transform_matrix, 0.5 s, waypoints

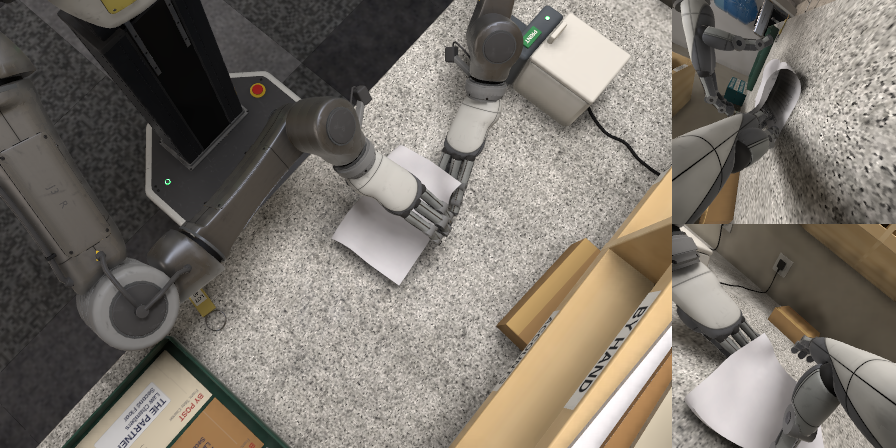R 538 16 63, 11 2 -99, 98 15 12, 104, tips 6 -36 117, 25 137 116, 7 138 117, -12 139 113. L 585 176 -10, 45 1 -89, -11 99 -5, 37, tips 31 -105 101, 29 -154 104, 5 -162 115, -19 -156 105. Camera 623 -233 953, -15 17 -97, 75 66 -1
right matrix: -0.151 0.982 0.114 0.538 0.989 0.150 0.017 0.016 0.000 0.116 -0.993 0.063; gripper: 0.104; thumb: 0.006 -0.036 0.117; index: 0.025 0.137 0.116; middle: 0.007 0.138 0.117; ring: -0.012 0.139 0.113
left matrix: -0.884 -0.108 0.454 0.585 -0.117 0.993 0.008 0.176 -0.452 -0.046 -0.891 -0.010; gripper: 0.037; thumb: 0.031 -0.105 0.101; index: 0.029 -0.154 0.104; middle: 0.005 -0.162 0.115; ring: -0.019 -0.156 0.105

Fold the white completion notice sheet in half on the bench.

right matrix: -0.153 0.985 -0.085 0.540 0.988 0.152 -0.017 0.016 -0.003 -0.086 -0.996 0.015; ring: -0.012 0.139 0.114
left matrix: -0.884 -0.108 0.456 0.586 -0.115 0.993 0.012 0.176 -0.454 -0.042 -0.890 -0.011; gripper: 0.039; thumb: 0.031 -0.104 0.103; index: 0.029 -0.155 0.104; middle: 0.005 -0.166 0.109
